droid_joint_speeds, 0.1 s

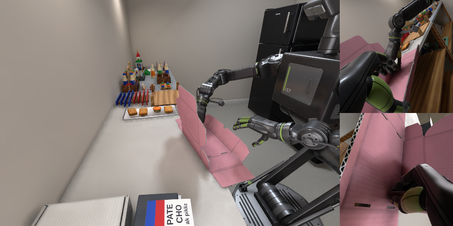R joints 66 41 -76 102 64 -48 -26, 530 -83 860, 43 -7 -90, 19 98 1, 0, tips 14 42 124, 20 54 125, 4 53 125, -12 53 120, -28 54 108. L joints 32 74 -50 139 70 -20 -1, 350 102 934, 26 -47 -84, -43 72 -54, 72, tips 15 -3 124, 21 -90 126, 4 -90 125, -12 -91 122, -27 -93 108. Torso joints 375. Base. Camera 687 616 1312, -6 -90 -44, -99 9 -5

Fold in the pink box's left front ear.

[0.00, 0.00, 0.00, 0.00, 0.00, 0.00, 0.00, 1.00, 0.000, 0.000, 0.000, 0.000, 0.000, 0.000, 0.000, 0.000, 0.000, 0.000, 0.000, 0.000, 0.000, 0.000, 0.000, 0.15, 0.06, -0.33, -0.26, 1.68, 0.24, -1.85, 0.25, 0.000, 0.000, 0.000, 0.000, 0.000, 0.000, 0.000, 0.000, 0.000, 0.000, 0.000, 0.000, 0.000, 0.000, 0.000, 0.000, 0.000, 0.000, 0.00]
